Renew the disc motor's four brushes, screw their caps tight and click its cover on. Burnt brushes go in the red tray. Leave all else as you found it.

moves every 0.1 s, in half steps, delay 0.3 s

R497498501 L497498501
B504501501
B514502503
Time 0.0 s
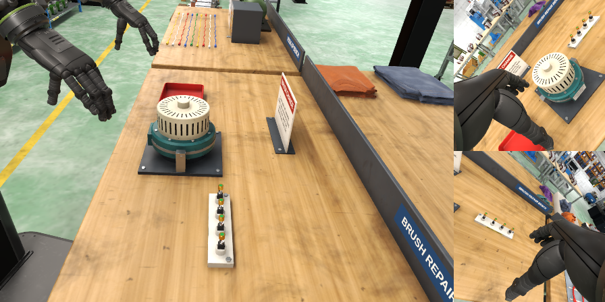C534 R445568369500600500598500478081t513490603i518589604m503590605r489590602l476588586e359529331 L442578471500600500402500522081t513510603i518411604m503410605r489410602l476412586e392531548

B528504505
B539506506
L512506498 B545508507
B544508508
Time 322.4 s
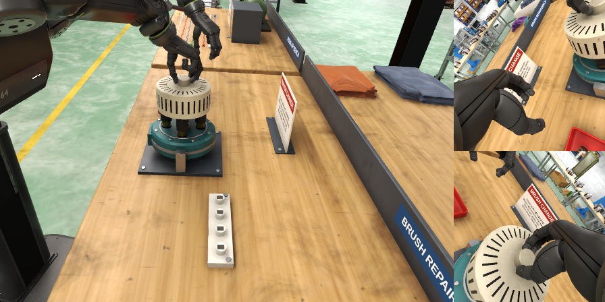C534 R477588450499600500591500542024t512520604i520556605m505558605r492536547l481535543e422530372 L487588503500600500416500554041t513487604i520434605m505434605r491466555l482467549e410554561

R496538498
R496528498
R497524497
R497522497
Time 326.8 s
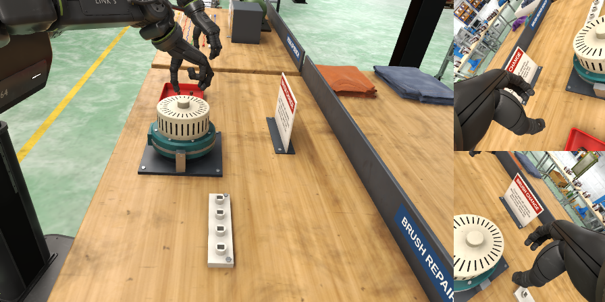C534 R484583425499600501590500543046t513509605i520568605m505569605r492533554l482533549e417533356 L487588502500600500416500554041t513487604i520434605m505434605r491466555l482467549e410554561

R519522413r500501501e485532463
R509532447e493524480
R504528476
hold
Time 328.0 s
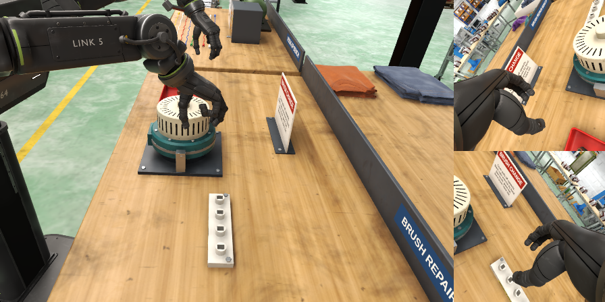C534 R491588397499600500591500542046t513510605i520568605m505568606r492534555l482533550e411541341 L487588502500600500416500554041t513487604i520434605m505434605r491466555l482467549e410554561

hold
hold
hold
hold
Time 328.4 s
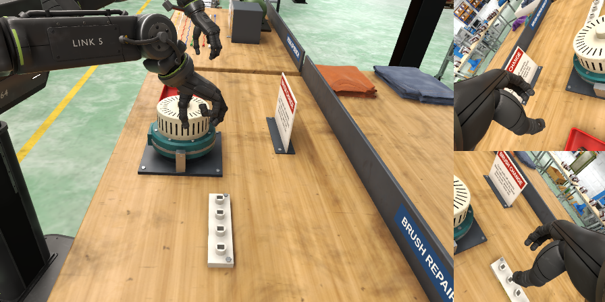C534 R491588397499600500591500542046t513510605i520568605m505568606r492534555l482533550e411541341 L487588502500600500416500554041t513487604i520434605m505434605r491466555l482467549e410554561

done
